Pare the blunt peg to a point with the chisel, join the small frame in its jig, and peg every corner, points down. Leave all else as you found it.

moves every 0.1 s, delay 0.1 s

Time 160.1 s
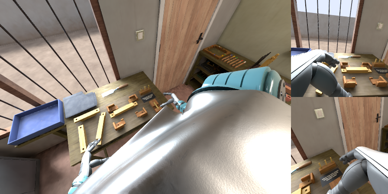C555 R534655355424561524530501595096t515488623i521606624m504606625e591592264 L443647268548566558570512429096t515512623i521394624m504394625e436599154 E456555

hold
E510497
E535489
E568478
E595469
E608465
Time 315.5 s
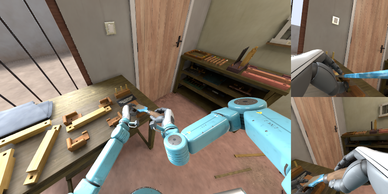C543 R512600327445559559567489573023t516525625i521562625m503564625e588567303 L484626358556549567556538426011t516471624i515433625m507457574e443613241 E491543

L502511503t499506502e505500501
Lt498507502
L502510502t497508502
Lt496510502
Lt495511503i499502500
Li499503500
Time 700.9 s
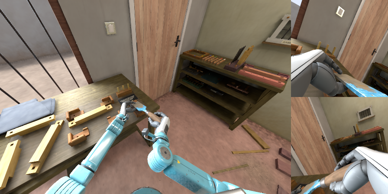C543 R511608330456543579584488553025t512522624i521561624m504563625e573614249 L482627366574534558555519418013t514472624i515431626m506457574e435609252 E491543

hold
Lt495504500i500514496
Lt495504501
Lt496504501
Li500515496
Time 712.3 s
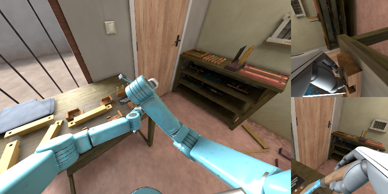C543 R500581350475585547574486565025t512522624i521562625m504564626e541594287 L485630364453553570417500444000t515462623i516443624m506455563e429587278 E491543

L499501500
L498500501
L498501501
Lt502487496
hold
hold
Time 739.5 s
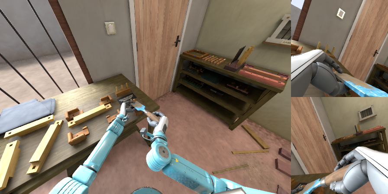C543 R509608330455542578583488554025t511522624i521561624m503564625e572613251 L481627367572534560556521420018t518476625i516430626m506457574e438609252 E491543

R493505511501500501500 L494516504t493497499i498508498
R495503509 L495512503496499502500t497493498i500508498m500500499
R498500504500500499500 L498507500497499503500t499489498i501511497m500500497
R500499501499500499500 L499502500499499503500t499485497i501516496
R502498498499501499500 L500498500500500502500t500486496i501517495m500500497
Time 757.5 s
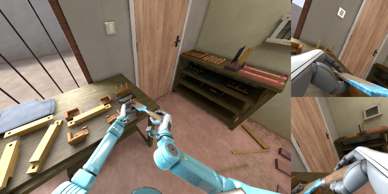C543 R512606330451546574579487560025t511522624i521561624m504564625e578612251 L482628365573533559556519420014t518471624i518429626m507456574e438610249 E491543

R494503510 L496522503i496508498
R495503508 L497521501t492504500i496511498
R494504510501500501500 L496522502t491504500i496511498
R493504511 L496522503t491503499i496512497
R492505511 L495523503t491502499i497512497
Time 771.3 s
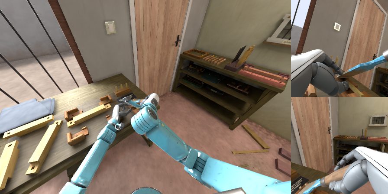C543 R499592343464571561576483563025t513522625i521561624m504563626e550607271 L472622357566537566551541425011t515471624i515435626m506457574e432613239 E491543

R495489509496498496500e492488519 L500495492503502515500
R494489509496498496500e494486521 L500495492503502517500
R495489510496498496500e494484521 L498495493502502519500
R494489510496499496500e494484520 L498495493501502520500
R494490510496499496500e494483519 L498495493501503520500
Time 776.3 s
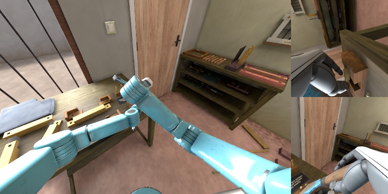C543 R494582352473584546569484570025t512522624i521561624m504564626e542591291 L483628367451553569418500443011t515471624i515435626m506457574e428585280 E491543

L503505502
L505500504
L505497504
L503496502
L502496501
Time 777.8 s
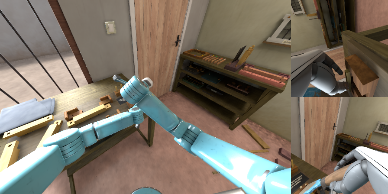C543 R494582352473584546570484570025t512522624i521561624m504564626e542591291 L487627370451553569418500443011t515472625i515435626m506457574e434584281 E491543

L498496498
L494497495t500501500
L492499494
L495504496
L498508499
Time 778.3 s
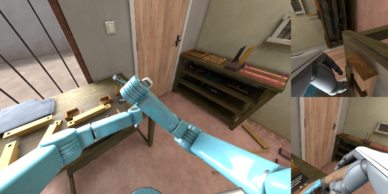C543 R494582352473584546569484570025t512522624i521561624m504564626e542591291 L486626369451553569418500443010t515471624i515435626m506457574e431584281 E491543

hold
hold
hold
L501502501t500498500i500503500
L502504502t500497499i500504499
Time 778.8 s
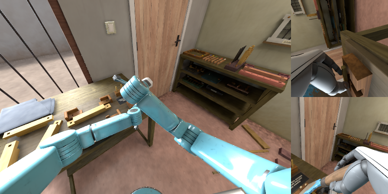C543 R494582352473584546569484570025t512522624i521561624m504564626e542591291 L485628368451553569418500443011t515471624i515435626m506457574e431585280 E491543

L502505501t501489497i501511497m500500498
L501504500t500499500i500502500m499500500
Lt501494499i501506499m500500498
Lt501492498i502508497m500500497
Lt499503501i499496501m500500501
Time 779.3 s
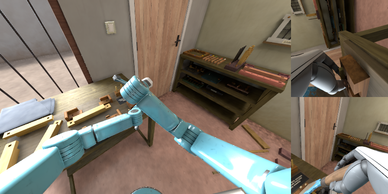C543 R494582352473584546569484570025t512522624i521561624m504564626e542591291 L486630369451553569418500442001t516465623i516442624m506457573e433585280 E491543

hold
Lt499506502i498493502
Lt500503501i499498501
Lt500501500
Lt500499500
L499499499i500501499
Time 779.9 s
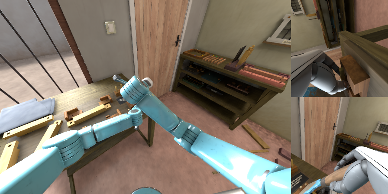C543 R494582352473584546569484570025t512522624i521561624m504564626e542591291 L486630369451553569418500443008t515470625i515437626m506457574e433585280 E491543

Lt500499500
hold
L500500500
hold
Lt500498499i500502500
Lt501494499i501504499m500500499
Lt500498500i500501500m501500500
Lt500499500i500501500m501500500
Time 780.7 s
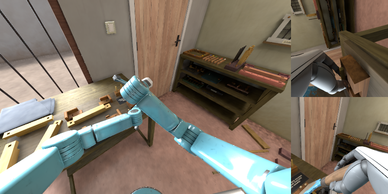C543 R494582352473584546569484570025t512522624i521561624m504564626e542591291 L486629369451553569418500443003t515467624i516440625m506457574e433585280 E491543

Lt501493498i501507498m500500498
Lt501486495i502514495m500500497
Lt501485495i502515495m499500497
Lm500500497
Lm500500497
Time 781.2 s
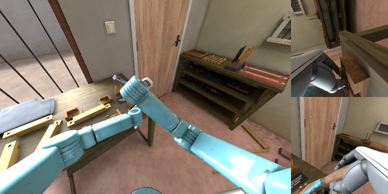C543 R494582352473584546569484570025t512522624i521561624m504564626e542591291 L486629369451553569418500443000t515463623i516443624m507456571e433585280 E491543

Lm500500497
L498499499502500497500t501489496i502511496m500500497
L494498498506500492500t502490497i502509497m500500497
L491499497509500488500t501492497i501508497m500500497e483511489
L491501496510500486500i501507497m500500497
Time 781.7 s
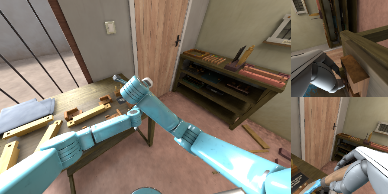C543 R494582352473584546569484570025t512522624i521561624m504564626e542591291 L485629368454553571418506443000t515463624i516444625m506456567e430587278 E491543

L494502496508500489500t501493498m500500497
L497502497m500499498
L499501499t501489497i502510497
L498500499t501487496i502511496m500499499
Li502512496
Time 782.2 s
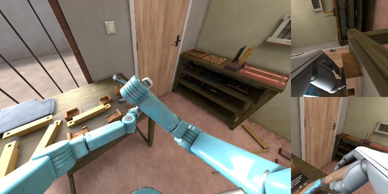C543 R494582352473584546569484570025t512522624i521561624m504564626e542591291 L483629367462552577421524444000t515464624i516443625m507455563e426591274 E491543

L498501499t501489497
L499501499498500503500t501491497i501510496
L501501500494500509500t501492497i501509497
L502501501491500513500t501494498i501507498
L502501501490500513500t501494498
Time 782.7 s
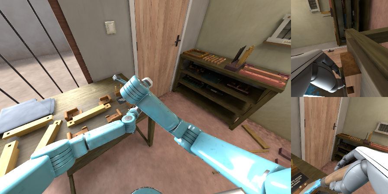C543 R494582352473584546569484570025t512522624i521561624m504564626e542591291 L482630367459552575419517443000t515463624i516443625m507455563e426590275 E491543

L502501500492500510500i501506498
L501500500t501495499
Lt501496499i501505498
Lm500500501
hold
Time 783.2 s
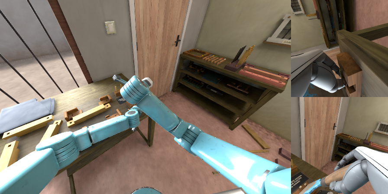C543 R494582352473584546569484570025t512522624i521561624m504564626e542591291 L482630367451553569418500443000t515464624i516443625m507455563e429586279 E491543

Li500504499
Lt500499500i500501500
Rm500490495 Lt500501500i500499500m500500499
Lt500502500i500499500
Lt500502500i500498500
Lt500502500i500498500
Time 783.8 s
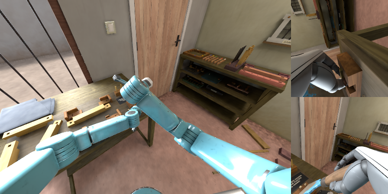C543 R494582352473584546569484570025t512522624i521561624m503563625e542591291 L482630367451553569418500443002t515465624i516441625m507455563e429586279 E491543

Lt500505500i500495500m500500502
Li499495500
Lt500504500m500501507
Lm500503506
Li500499500m500501507
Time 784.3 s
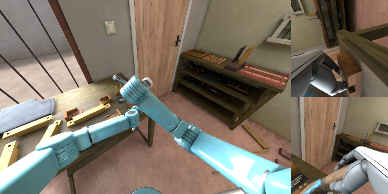C543 R494582352473584546570484570025t512522624i521561624m503563625e542591291 L482630367451553569418500443010t515471624i515435625m507456567e429586279 E491543

Lm499500505
hold
L500499501m500500502
L500498502500499500500
L503498503
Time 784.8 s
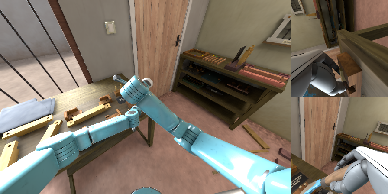C543 R494582352473584547570484570025t512522624i521561624m503563625e542591291 L482630367451553569418500442010t515471624i515435625m506457573e429586279 E491543

L505498504
L505497504
L503496502
L502496501
L502496501
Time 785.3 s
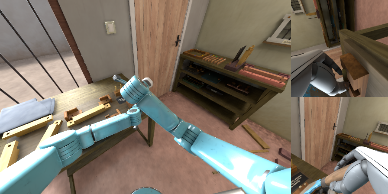C543 R494582352473584547570484570025t512522624i521561624m503563625e542591291 L484629369451553569419500442011t515472624i515435625m507457574e431585280 E491543

L503497502
L503497502
L503497502
L503498502
L503498502
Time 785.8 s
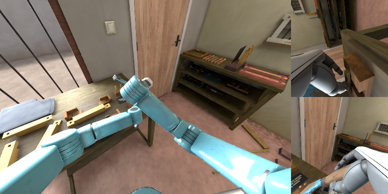C543 R494582352473584547570484570025t512522624i521561624m503563625e542591291 L485627370451553569419500442011t515472624i515435625m507457574e432584281 E491543

L504498503
L504499503
Rt502523494i499488496 L503499502
L500498500
L498496497
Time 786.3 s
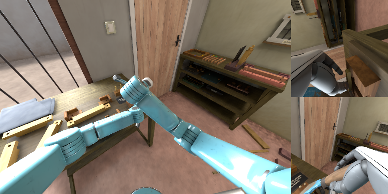C543 R494582352473584547570484570025t512522624i521561624m503563625e542591291 L487626371451553569419500442011t515472624i515435625m507457574e435583282 E491543

L494496495
L492499494
L495504496
L498508499
L500506500e501499501
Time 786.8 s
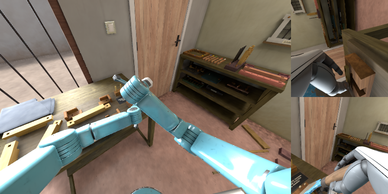C543 R494582352473584547570484570025t512522624i521561625m503563625e542591291 L485626369451553569419500442011t515472624i515435625m507457574e431584281 E491543

hold
R500499500 L500500500
hold
hold
R501500500501499501500 L500502501500498500500
R501501500502499501500e508500502 L499504503500496500500t500495499i500504499
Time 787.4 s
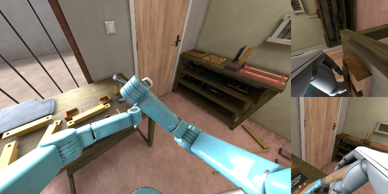C543 R494582352473584547569484570025t512522624i521561625m503563625e542591291 L485628369451553569419500442011t515472624i515435625m507457574e432584281 E491543

R501501500502499502500e510498504 L500504502t500498500i500501500
R500501500502500502500e508498504 L501503501t500497500i500502500
L500502500500499500500t501492498i501507498m500499498
Lt500501500i499500500m500499501
Lt500496499i500504499m499500500
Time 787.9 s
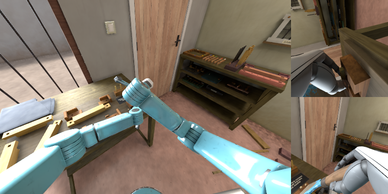C543 R494583352471583548569483570025t512522624i521561625m503563625e546591292 L485629370448553567421500438002t516465623i516440624m507456573e434584281 E491543

Lt499503501i499497501m500500502
Lt500499500i500501500m499500500
Lt500502501i500498501m500500501
Lt500498501i500502501
hold
Lt500499500i500501500
R500499499501500501500 Lt500492498i501508498m500500498
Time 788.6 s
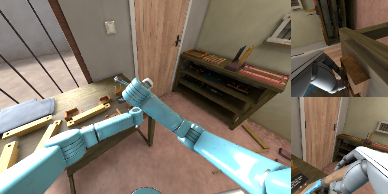C543 R494583352471583548569483570025t512522624i521561625m503563625e546591292 L485629370448553567421500438002t515466624i516440626m506457574e434584281 E491543

Lt500499500i500502500m500500499
hold
Lt501496498i501504498
L498499499502501497500t501492497i501508497m500500497
L494499498506502492500t501494498i501505498
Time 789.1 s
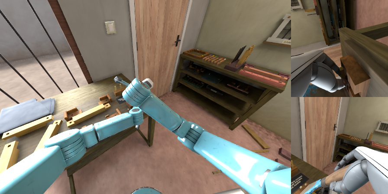C543 R494583352471583548569484570025t512522624i521561625m503563625e546591292 L485629370448553567421500438000t515464624i516442625m506457573e434584281 E491543

R500499500 L491500497509502488500t501493498i501506498m500500497
L491500497511502487500t501489497i502510497m500500497
L494501497509502490500m500500497
L497502498m500500497
Rt501523494i500488495 L499501499501501498500t501491497i501509497m500500497
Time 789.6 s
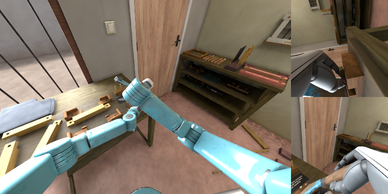C543 R494583352471583548569484570025t512522624i521561625m503563625e546591292 L482629369460552576421522443000t515463624i517443625m506456569e427590275 E491543

L499501499t501493498i501507498m500500497
L498500498500500500500t500495498i500505498m500500497
L498501498t500497499i500504499m500499498
L499501500498500504500t500498499i500503499m500499500
L500501501493500509500t501497499m500500501
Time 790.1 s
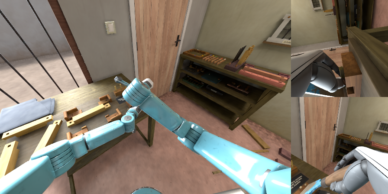C543 R494583352471582548569484570025t510522624i521560624m503564625e546591292 L481630368461552576421524443000t515463624i516442625m506456564e425591274 E491543

Rt504524494 L501500501490500513500m500500502
L502501501490500513500t501496499
L502501500493500510500t501495499i501505498
Li501506498m500500499
L501500500t501494498m500500498
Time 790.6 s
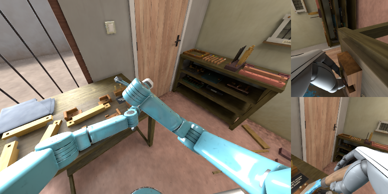C543 R494583352471583548569484570025t511522624i521560624m503563625e546591292 L481630368451553569419501442000t515463624i516442625m507455566e429585279 E491543

Lt501493498i501507498
L500500500m500500498
R501499499 Lt501492497i501508497
R505503496503499502500 Lt501486495i502513495
R509507493505499504500 L500501500t501485494i502515494
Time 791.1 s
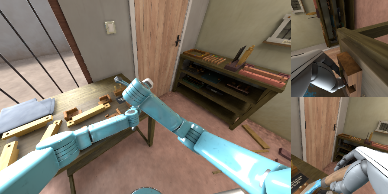C543 R494583352471583548569484570025t511522624i521560624m503563625e546591292 L481630368451553569419500442000t516463624i516443625m507455564e429585279 E491543

R510510490506500505500
R508510489506501505500 Lt502485495
R507509489506502505500
R507508489505502505500
R507507489505501505500
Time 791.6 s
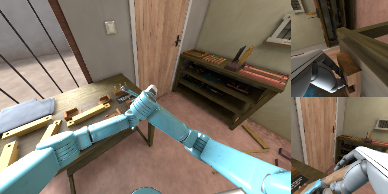C543 R498587348465576555571483569025t511522624i521560624m503563625e553598286 L481630369451553569419500442000t515462623i516443625m507455563e429585279 E491543

R507506489504501504500
R505502492
R503499495
R502497496
R503497496t505524494
